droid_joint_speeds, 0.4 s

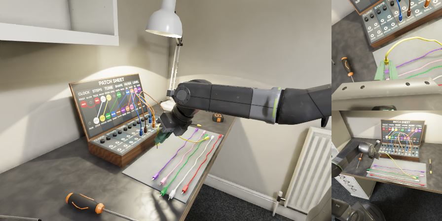R joints -21 8 86 7 53 11, 532 134 878, 47 28 -84, 18 -96 -22, 10. Torso joints 135. Camera 66 427 1183, 78 -52 -33, -54 -84 5

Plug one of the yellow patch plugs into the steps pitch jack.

[0.10, 0.48, -0.19, 0.25, -0.79, -1.08, 1.00, 0.000]
